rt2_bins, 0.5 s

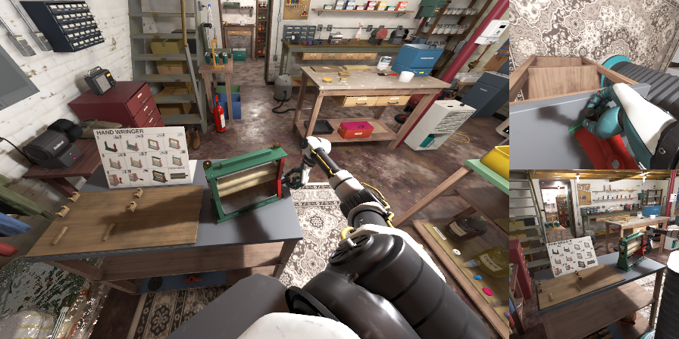R 428 -509 47, 61 52 -60, -71 2 -70, 20, tips 21 29 124, 25 64 125, 5 64 124, -10 43 56, -22 42 51. Base. Head -35 43. Camera 77 -54 674, 57 -41 -71, -57 -82 2

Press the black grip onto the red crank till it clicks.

0 128 128 128 128 128 128 184 129 97 140 131 145 133 128 144 134 128 128 128 128 128 128 128 128 128 128 128
